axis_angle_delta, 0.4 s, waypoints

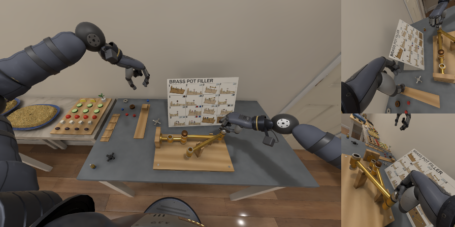R 489 -185 143, 8 33 -94, 48 81 33, 0, tips 21 44 80, 17 51 125, 6 43 74, -10 40 66, -22 39 60. L 542 220 321, 0 -1 -100, -71 71 0, 34, tips 15 -22 124, 24 -71 125, 6 -71 126, -10 -41 65, -21 -39 59. Base. Camera 131 13 610, 67 11 -74, 16 -99 0

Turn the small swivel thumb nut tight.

right position: 1.1 -3.0 0.1; rotation: -0.53 -0.54 -0.65 0.5; thumb: 0.0 0.0 0.0; index: 0.1 -0.5 -0.2; middle: 0.0 0.0 0.0; ring: 0.0 0.0 0.1; little: 0.0 0.0 0.0
left position: -0.1 0.0 0.0; rotation: 0.21 -0.13 -0.97 0.7; gripper: 3.4; thumb: 0.0 0.0 0.0; index: 0.0 0.0 0.0; middle: 0.0 -0.1 0.0; ring: 0.0 0.0 0.0; little: 0.0 0.0 0.0
base: 0.0 0.0 0.0
